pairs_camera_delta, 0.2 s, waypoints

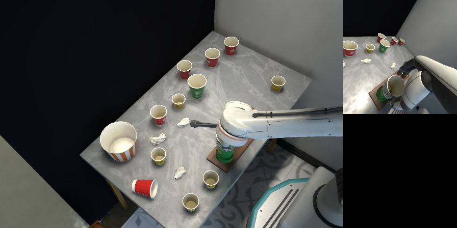R 199 68 1124, 6 57 82, 30 -79 53, 82, tips 21 15 177, 34 119 178, 9 118 178, -14 58 90, -30 56 81. Base. Camera 1152, -7 -56 -82

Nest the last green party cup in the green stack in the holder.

position x=-1 y=-2 z=-1 grip=+13 thumb thumb_x=+0 thumb_y=-7 thumb_z=+0 index index_x=+0 index_y=+6 index_z=+0 middle middle_x=+0 middle_y=+6 middle_z=+0 ring ring_x=+0 ring_y=+0 ring_z=+3 little little_x=+0 little_y=+0 little_z=+2 | base forward=+0 left=+0 turn_left=+0.0
